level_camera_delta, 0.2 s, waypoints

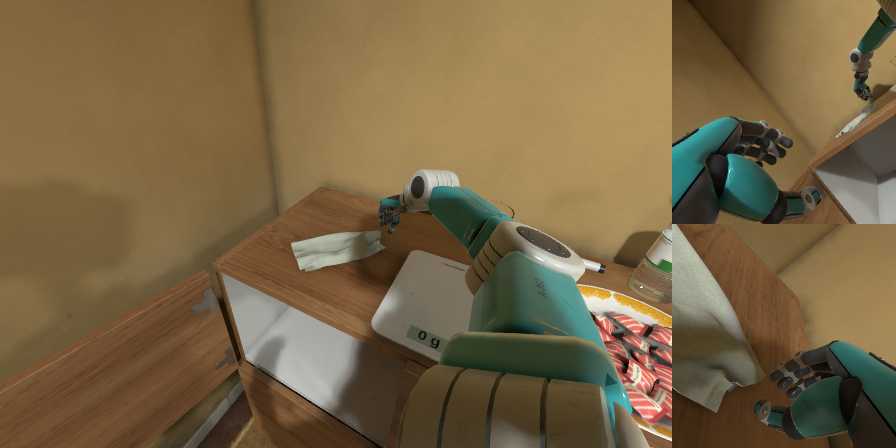R 108 337 509, -5 99 13, -43 -14 89, 16, tips 10 17 82, 13 43 83, 3 44 83, -8 43 80, -18 45 72. L -201 319 36, 34 56 76, -3 81 -59, 34, tips 10 -9 82, 14 -53 83, 2 -53 83, -8 -54 80, -18 -55 72. Head -60 33. Camera 1179, 0 55 84, 100 0 0

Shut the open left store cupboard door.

R492507506497502499498t500501500i500499500m500500500r500500500l500500500 L500500500500500500501t500500500i500500500m500500500r500500500l500500500
